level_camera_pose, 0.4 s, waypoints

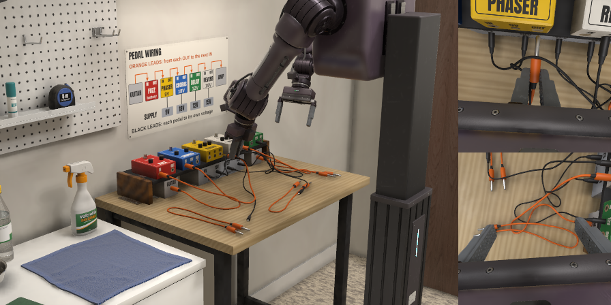R 232 556 2285, -21 88 -42, -89 0 46, 110. L 21 642 2146, -24 95 19, 64 0 77, 13. Base. Camera 741, 0 28 96, 100 -1 0
R558639821479588458411500546110 L505661787476595519564500577013 B500500500

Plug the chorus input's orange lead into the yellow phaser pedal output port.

L509661782492600506560500580000
